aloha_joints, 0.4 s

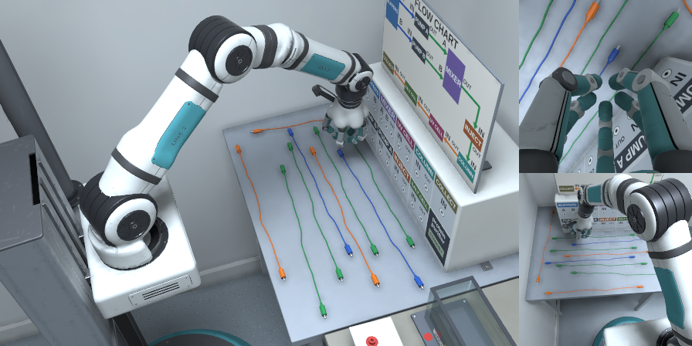R joints -19 47 83 17 46 30, 651 256 117, 1 22 -97, 92 -38 -8, 24, tips 0 -20 147, 19 -6 146, 11 16 146, -11 16 146, -19 -6 147. Torso joints 714. Camera 163 -771 1170, 16 68 -72, 94 -33 -10
[-0.327, 0.819, 1.450, 0.293, 0.808, 0.525, 0.15, 0.000, -0.020, 0.147, 0.019, -0.006, 0.146, 0.011, 0.016, 0.146, -0.011, 0.016, 0.146, -0.019, -0.006, 0.147, 0.714]

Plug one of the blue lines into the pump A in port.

[-0.340, 0.918, 1.395, 0.311, 0.764, 0.485, 0.15, 0.000, -0.020, 0.147, 0.019, -0.006, 0.146, 0.011, 0.017, 0.146, -0.011, 0.017, 0.146, -0.019, -0.006, 0.147, 0.715]
